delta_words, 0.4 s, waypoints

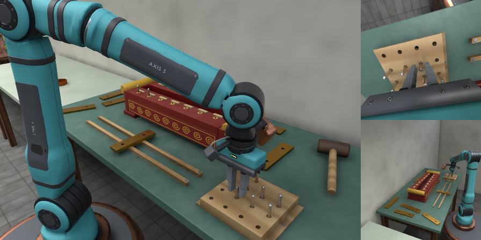R 126 461 556, -1 100 0, -69 -1 72, 22. Camera 1280, -1 43 90, 100 3 0

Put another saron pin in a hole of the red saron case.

R right 1 down 6 tipaway 0
